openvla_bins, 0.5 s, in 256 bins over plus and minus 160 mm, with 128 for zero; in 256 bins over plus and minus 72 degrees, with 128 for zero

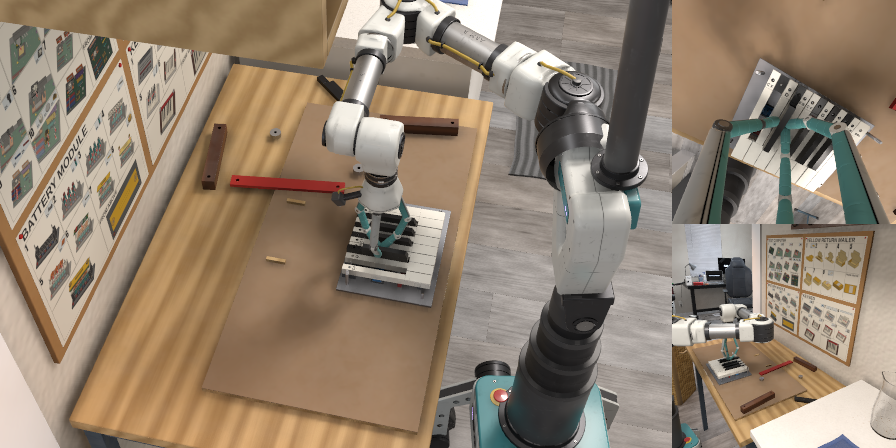R 86 46 1844, 2 65 76, 24 -74 62, 7, tips 0 -14 199, 6 6 197, -5 6 197. Base. Camera 1513, -1 -64 -77

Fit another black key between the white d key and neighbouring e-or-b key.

128 131 132 128 128 128 0 128 128 128 128 128 128 128 128 128 128 128 128
